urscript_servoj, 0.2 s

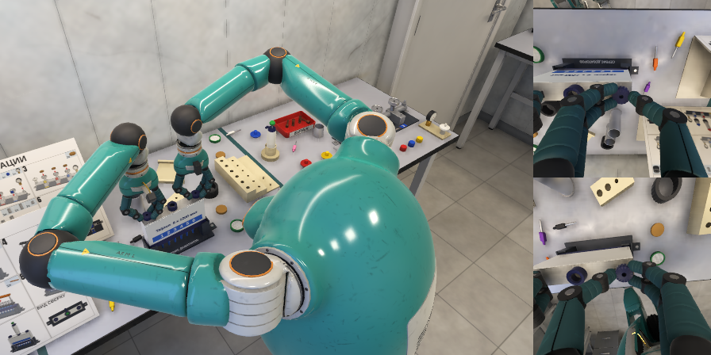R joints 104 43 -82 106 98 -81 -162, 404 -32 169, 0 0 -100, -40 -92 0, 14, tips 0 -16 145, 12 16 146, -12 15 146. L joints 90 48 -66 101 -90 95 139, 452 98 172, 0 1 -100, 39 92 1, 13, tips 0 17 145, 12 -14 147, -12 -14 147. Torso joints 474. Base. Camera -146 509 924, 38 -63 -67, -84 -55 4
servoj([1.8179, 0.7546, -1.4305, 1.8549, 1.7109, -1.4222, -2.8347]) # right
rq_move(226) # right
set_thumb([0.000, -0.016, 0.145]) # right
set_index([0.012, 0.016, 0.146]) # right
set_middle([-0.012, 0.015, 0.146]) # right
servoj([1.5680, 0.8387, -1.1459, 1.7697, -1.5678, 1.6516, 2.4271]) # left
rq_move(228) # left
set_thumb([0.000, 0.017, 0.145]) # left
set_index([0.012, -0.014, 0.147]) # left
set_middle([-0.012, -0.014, 0.147]) # left
set_torso([0.474])
set_base([0.000, 0.000, 0.0000])

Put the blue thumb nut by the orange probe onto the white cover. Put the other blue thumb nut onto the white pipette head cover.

servoj([1.8164, 0.7554, -1.4331, 1.8537, 1.7071, -1.4187, -2.7891]) # right
rq_move(255) # right
set_thumb([0.000, 0.000, 0.138]) # right
set_index([0.012, 0.002, 0.142]) # right
set_middle([-0.012, 0.004, 0.142]) # right
servoj([1.5688, 0.8384, -1.1459, 1.7686, -1.5694, 1.6519, 2.3782]) # left
rq_move(254) # left
set_thumb([0.000, 0.002, 0.139]) # left
set_index([0.012, -0.001, 0.142]) # left
set_middle([-0.012, -0.002, 0.142]) # left
